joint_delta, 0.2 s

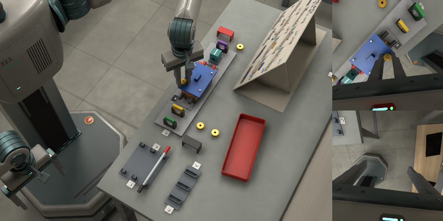R joints 97 50 -81 133 -77 97 -96, 437 -221 1025, 0 0 -100, 0 -100 0, 128. L joints 97 70 -95 129 93 -90 -144, 448 363 953, 0 0 -100, -39 -92 0, 24. Torso joints 678. Base. Camera 1054 -260 2198, -39 34 -86, 72 69 -5

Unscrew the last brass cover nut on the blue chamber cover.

R497500498501496498500500 L496500500498498503868489 T503 B500500500
